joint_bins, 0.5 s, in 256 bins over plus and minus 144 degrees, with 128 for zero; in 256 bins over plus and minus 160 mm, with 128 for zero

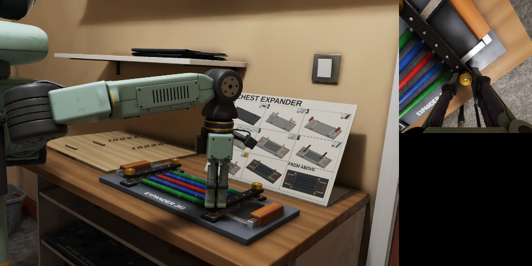R joints 115 110 -81 92 -70 98 22, 435 -476 68, 0 0 -100, -67 -74 0, 25. Torso joints 557. Base. Camera -174 -944 354, 75 64 -19, 66 -75 5

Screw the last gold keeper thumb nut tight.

128 128 128 128 128 128 182 33 127 128 128 128
